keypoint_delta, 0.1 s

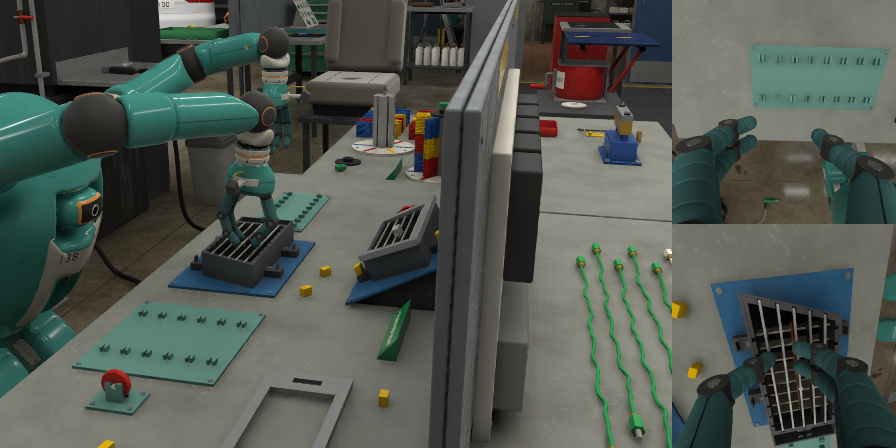R -161 480 1331, -10 99 4, -95 -11 29, 18, tips 0 -18 145, 12 17 147, -12 18 146. L -139 411 1789, 0 100 0, -25 0 -97, 60, tips 0 39 145, 12 -38 147, -12 -38 147. Base. Camera 554, 0 32 95, 100 0 0

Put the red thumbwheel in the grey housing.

R487495463506501494500500511t500497500i500503500m500503500 L500500500498500495501500504t500500500i500500500m500500500
